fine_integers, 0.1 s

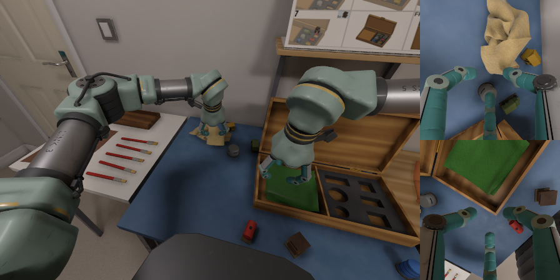R 436 -82 172, 17 0 -99, -99 0 -17, 46, tips 0 -31 146, 27 15 147, -27 15 147. L 645 149 118, 38 5 -92, 90 23 38, 46, tips 0 31 147, 27 -16 147, -27 -15 147. Base. Head 15 40. Camera 109 22 527, 74 20 -65, 26 -97 0
43611,-8203,17154,-21264,21370,-1862,4582,0,-3099,14646,2682,1529,14661,-2674,1541,14662,64474,14938,11786,17546,22313,4065,4571,0,3075,14672,2667,-1553,14664,-2683,-1542,14654,0,0,0,2609,6967

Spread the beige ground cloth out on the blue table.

43608,-8221,17156,-21254,21379,-1857,4594,0,-3109,14644,2674,1564,14654,-2679,1555,14657,69568,20734,11693,16714,22956,4662,4593,0,3085,14670,2716,-1596,14659,-2643,-1579,14646,6,-8,-2,2601,6966
